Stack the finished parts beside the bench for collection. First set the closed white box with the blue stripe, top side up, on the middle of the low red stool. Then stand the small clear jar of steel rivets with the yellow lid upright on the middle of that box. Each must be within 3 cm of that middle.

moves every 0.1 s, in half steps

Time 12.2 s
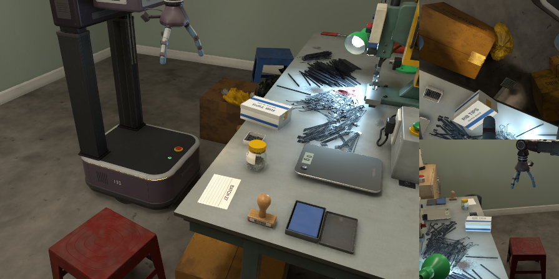C530 R478587541500600500540500591142t500418647i571541647m429541647e469525565

hold
Rt500498499i502501499m498501499
Rt500490495i509505495m491505495
Rt500481488i518510489m482510489
Rt500475482i521512484m479512484
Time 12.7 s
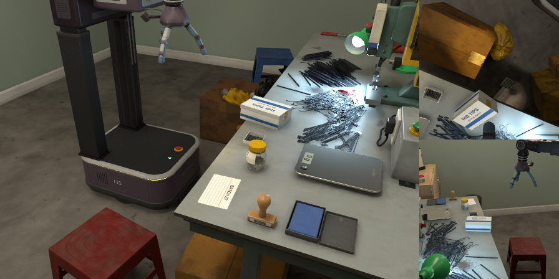C530 R478587541500600500540500591142t500405639i582547640m418547640e469525565

Rt500482485i517510486m483510486
hold
hold
hold
R502500500
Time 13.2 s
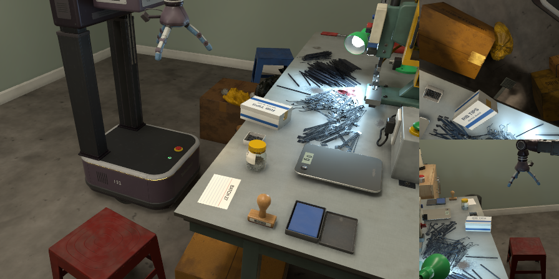C530 R478587541500600500540500591142t500391627i595555629m405555629e469525565

R512500500t500506505i494497504m506497504
R526500500498502500500t500512510i489494508m511494508
R553500501494504497500t500505504i495497505m505497505
R579500501492504497500t500502501i500499500m500499500
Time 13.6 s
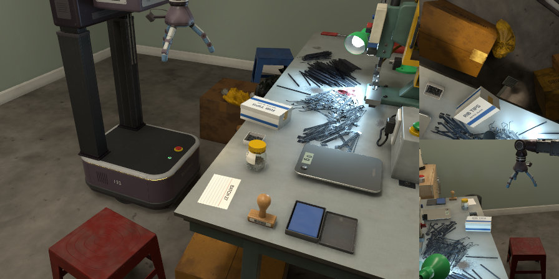C530 R483587541501600498542501591142t500399634i588551635m412551635e472525565

R607500502491506494500t500503503i498499501m502499501
R624498501489508492500t500504504i499499500m501499500
R632498500490510490500i497499501m503499501
R634498500490510490500t500502501i497499501m503499501
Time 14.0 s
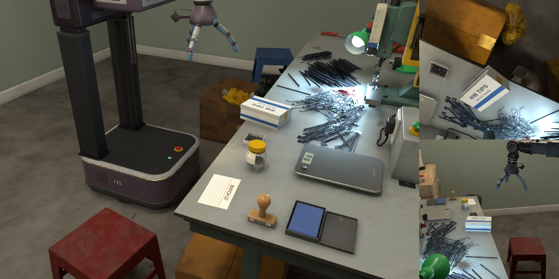C530 R504587541504600492546505589142t500402637i586550635m414550635e487525568

R636496501491510490500t500504502
R636496501492510488500t500501500i498499501m501499501
R636496501492512486500
R634496500492512486500t500498499
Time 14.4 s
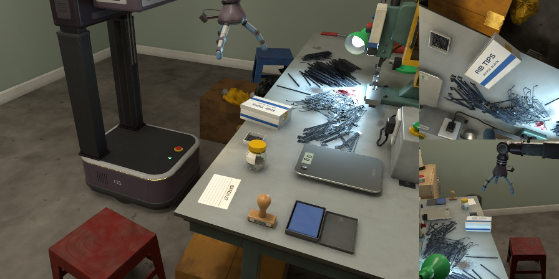C530 R525586541509599487551506586142t500404637i584549636m415549636e505525569

R632496500494514487500
R628494501494514487500
R611494501496512487500
R593494502496510489500
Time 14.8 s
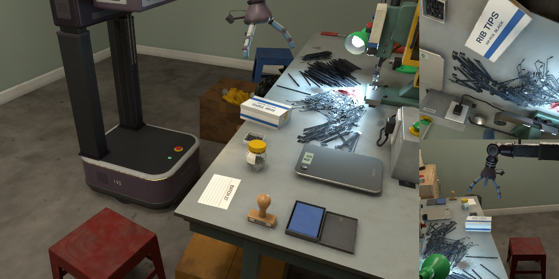C530 R549585541516597482559505580142t500403637i584549636m415549636e521525571

R567496501497506491500
R544496501499504494500
R522498500
hold
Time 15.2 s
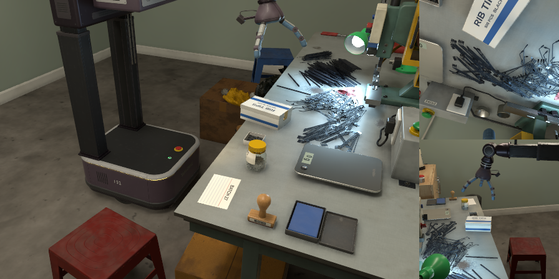C530 R557585541518596481561504579142t500403637i584549636m415549636e528525571

hold
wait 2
R500508500e500508502
R500522500e500522502
R500538500e500538502
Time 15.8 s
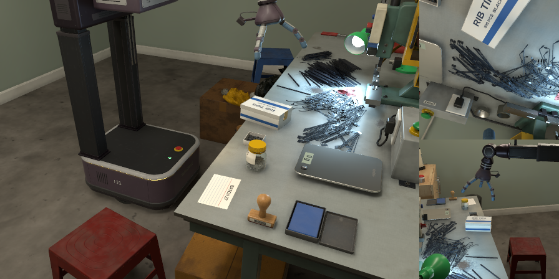C530 R557587541518596481561504579142t500403637i584549636m415549636e528527571

R500554500e502548498
R500566500e505554497
R500568500e505556497
R500568500e502556498
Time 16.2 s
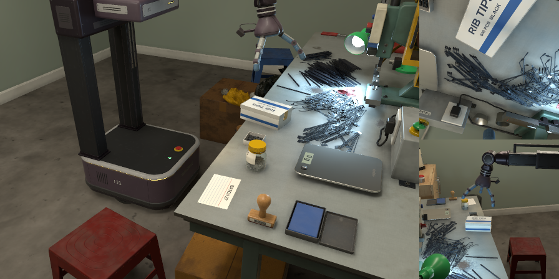C530 R557595541518597482561504579142t500403637i584549636m415549636e529536570

R500568500e502556498
R500568500e502556500
R500566500e500556500
R500568500e500556500
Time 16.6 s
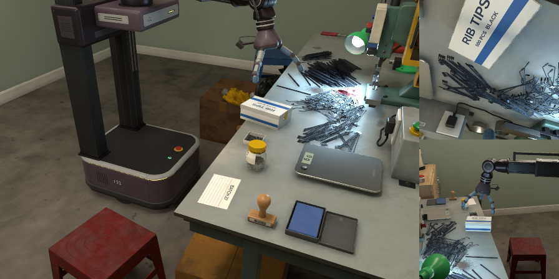C530 R557606541518597482561504579142t500403637i584549636m415549636e529546570

R500566500e500556500
R500560500e500556502
R500550500e497552506
R500532500e497534504
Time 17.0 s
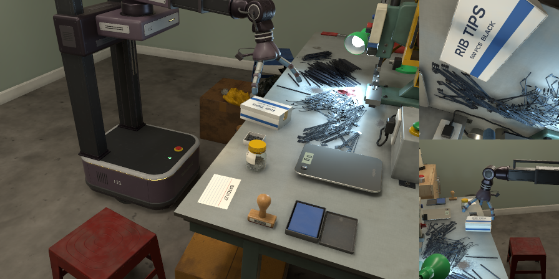C530 R557616541518596481561504579142t500403637i584549636m415549636e529555571

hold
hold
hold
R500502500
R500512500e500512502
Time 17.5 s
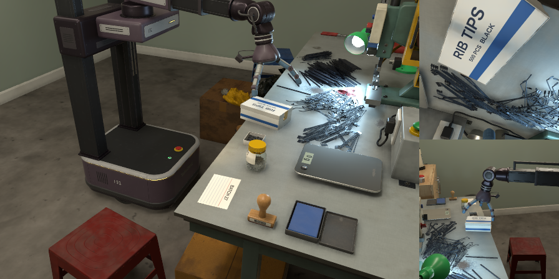C530 R557617541519596481561504579142t500403637i584549636m415549636e528557571

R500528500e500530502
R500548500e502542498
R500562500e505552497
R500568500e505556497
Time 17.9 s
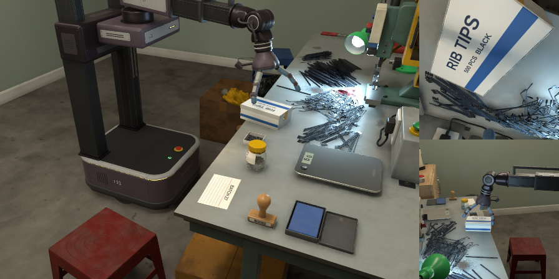C530 R557624541518597482561504579142t500403637i584549636m415549636e529564571

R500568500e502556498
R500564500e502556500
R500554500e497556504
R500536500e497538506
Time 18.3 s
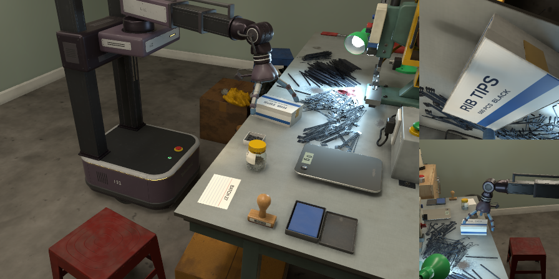C530 R557633541518597482561504579142t500403637i584549636m415549636e529574571

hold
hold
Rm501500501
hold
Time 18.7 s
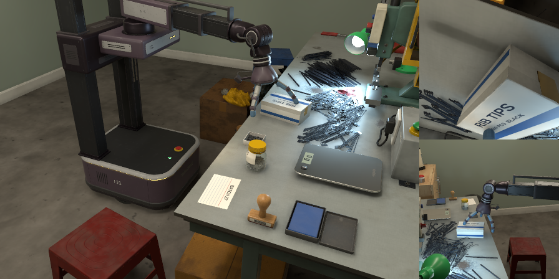C530 R557635541519596481561504579142t500403637i584549636m415549636e528576571

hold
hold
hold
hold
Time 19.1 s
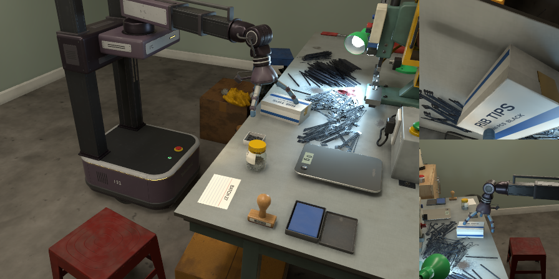C530 R557635541519596481561504579142t500403637i584549636m415549637e528576571

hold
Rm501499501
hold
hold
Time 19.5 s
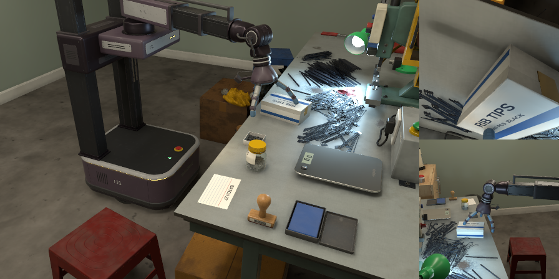C530 R557635541519596481561504579142t500403637i584549636m415549637e528576571

Rm502499500
hold
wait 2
R500494500m501500501e500494500
R500478500e500478500
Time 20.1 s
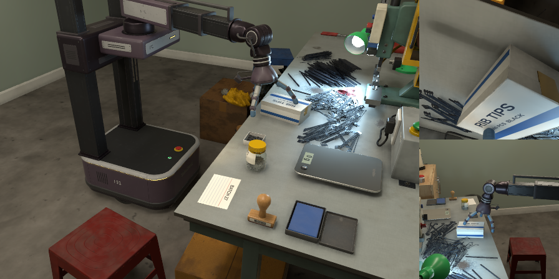C530 R557635541519596481561504579142t500403637i584549636m417548637e528576571

R500458500m500500501e500462502
R500442500m499500500e497448504
R500432500e497444506
R500430500e495444505
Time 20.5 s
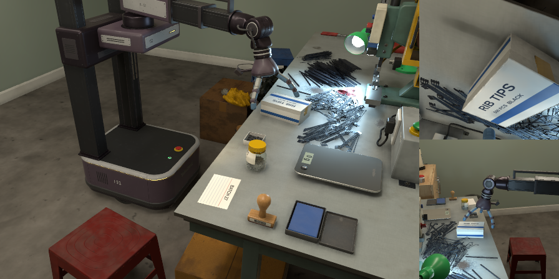C530 R557627541519596481561504579142t500403637i584549636m416548637e528568571

R500434500e497444504
R500444500e502444498
R500462500e505462497
hold
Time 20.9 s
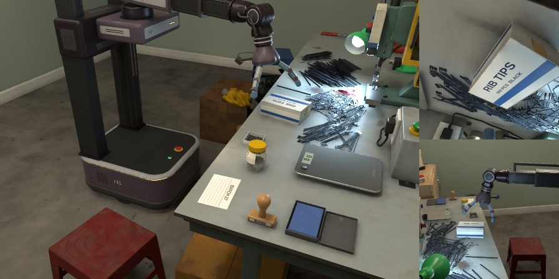C530 R557618541519596481561504579142t500403637i584549636m416548637e528558571

hold
hold
hold
R511500504
R525500510
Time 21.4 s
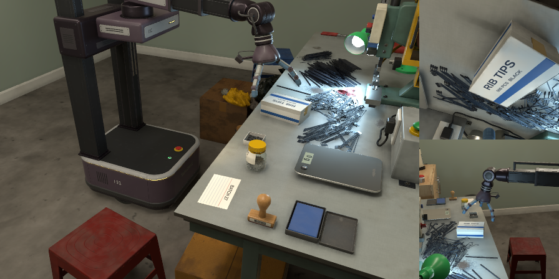C530 R557617541519596481561504579142t500403637i584549636m416548637e529558571

R549500521
R570500532500498498500
R579500536
R577500535503498496500
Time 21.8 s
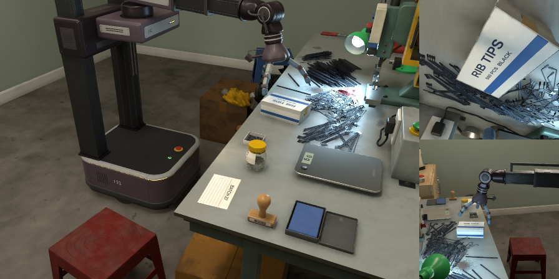C530 R566617545519596481561503579142t500403637i584549636m416548637e538558574

R558500526
R541500519
R521500510
hold
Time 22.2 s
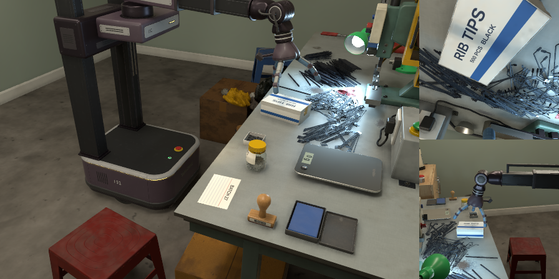C530 R576617550520596482561502580142t500403637i584549636m416548637e545558577

hold
hold
R500502500
R500510500e500510500
R500526500e500526500
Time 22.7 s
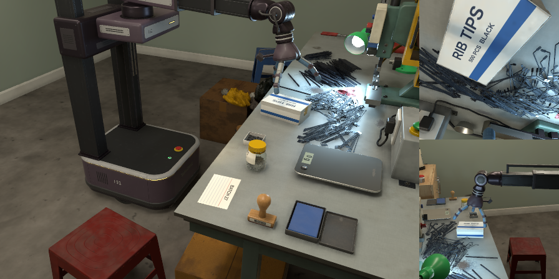C530 R576618550520596482560502580142t500403637i584549636m416548637e545558577

R500544500e502542498
R500562500e503552496
R500570500e505556495
R500570500e505556497
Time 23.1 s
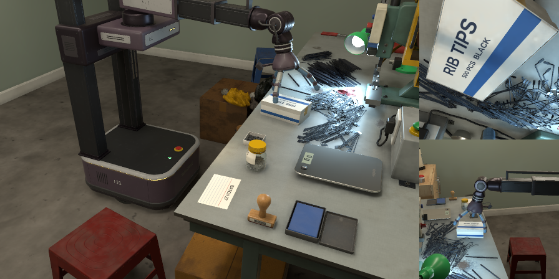C530 R576627550520597483560502580142t500403637i584549636m416548637e545566577

R500566500e502556498
R500554500e495556503
R500536500e495538503
R500516500
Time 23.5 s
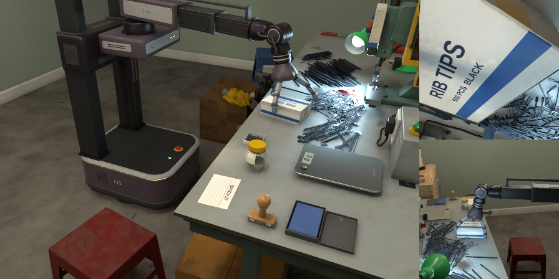C530 R576635550520596483560502580142t500403637i584549636m416548637e545576577

hold
hold
Rt500503502m502499501
Rt500506504i498498502m504498503
hold
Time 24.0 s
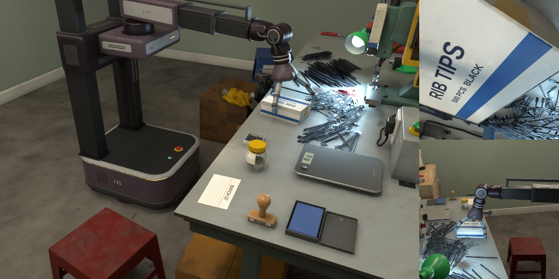C530 R576635550520596483560502580142t500405639i584548637m418547638e545576577

Rt500505503i498499502
Rt500504503i498499503m503498503
Ri498499502
Rt500503502i496498503m503498503
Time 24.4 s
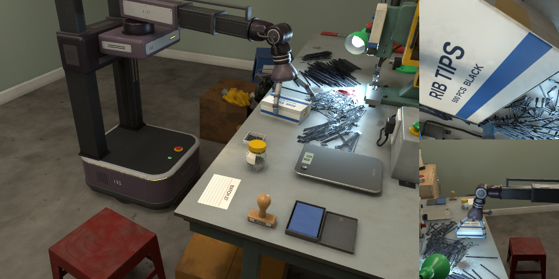C530 R576635550520596483560502580142t500411643i581547640m421545642e545576577

Rt500503502i495497504m505498503
Rt500503502m505497503
Rt500503501i496498503m505497503
Rt500503502i495497504m504498503
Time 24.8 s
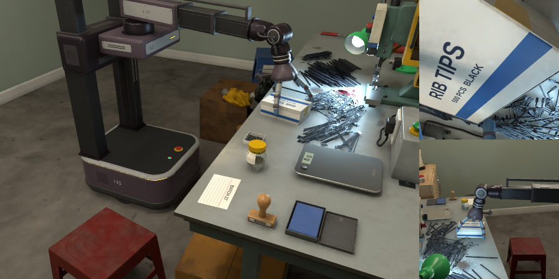C530 R576635550520596483560502580142t500415645i576544643m426542645e545576577

Rt500503501i494497503m503498502
Rt500502501i494497502m504498501
Rt500503501i493496501m505497500
Rt500503501i496498501m505497500
Rt500504500i495497500m505497500
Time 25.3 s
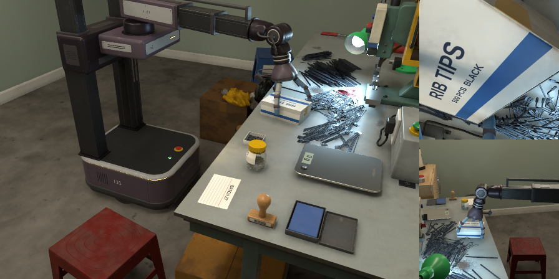C530 R576635550520596482560502580140t500419646i567539647m434538646e545576577

Rt500499499i495497500m505497500
Rt500497500m505497500
Rt500497500i496497500m504497500
Ri496497500m504497500
Ri496497500m504497500
Ri496498500m505497500
Ri495498500m505497500
Ri495498500m505497500
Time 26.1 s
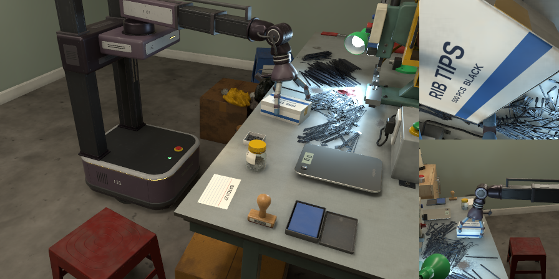C530 R576635550520596483560502580128t500416646i557533646m443534646e545576577

Ri495497500m505496500
Ri495497500m505496500
Ri500499500m505496500
Rm505496500
Rm505495501
Rm505495501
Rm505495501
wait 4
Rm500498500
Rt500513504i491494501m508493501
Rt500521505i481488500m518487500
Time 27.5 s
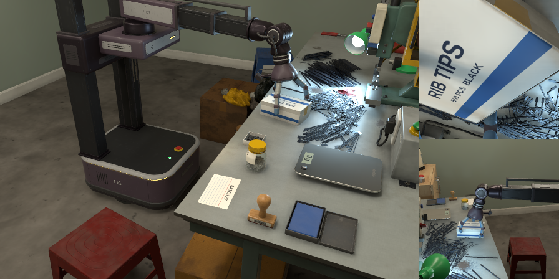C530 R576635550521596483560502580123t500416646i554532646m448532646e545576577

Rt500526505i474484498m527482497
Ri478484498m524481497
Rt500521504i485483498m518481497
Ri490482499m512480498
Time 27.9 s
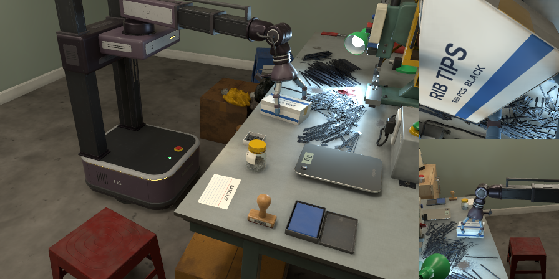C530 R576635550521596483560501580104t500422646i541531647m460532646e544576577

Ri491482499m511479498
hold
Ri492481499m510478498
R502490500e502490502
R502474500i494481499m509478498e502474502
R502456500e502458502
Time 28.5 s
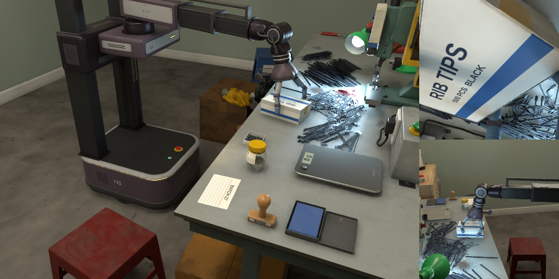C530 R576634550521596483560501580105t500421646i541531647m460531647e545575577

R500442500i486485498m514483497e499448504
R500436500e497444504
R500442500e500444502
R500456500e500458500
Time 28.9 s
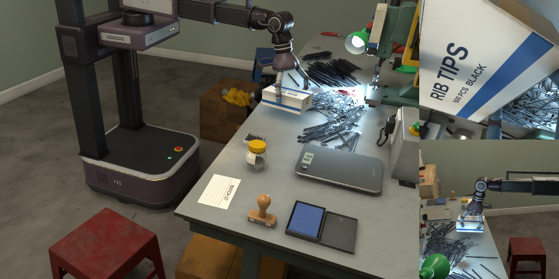C530 R576624550521596482560502580103t500422646i539531647m461532647e545565577

hold
hold
hold
Ri490484498m512481497
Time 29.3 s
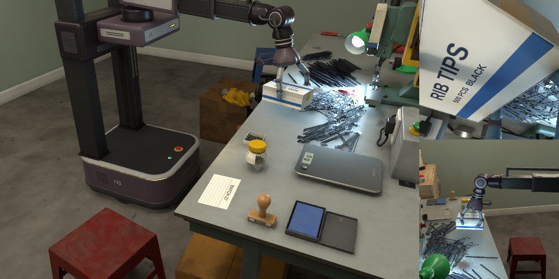C530 R576622550520596483560502580103t500422646i539531647m462532647e545562577

hold
hold
hold
hold
Rm511480497
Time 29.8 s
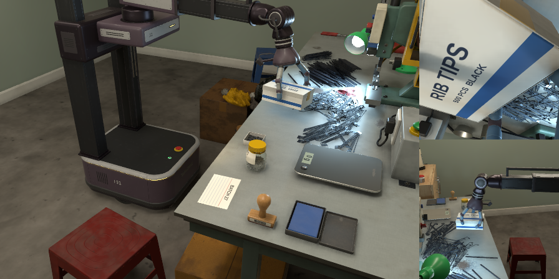C530 R576622550520596483560502580103t500422646i539531647m462532647e545562577

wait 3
Ri491483498m511479497
hold
R490498498
R479498494498502500500
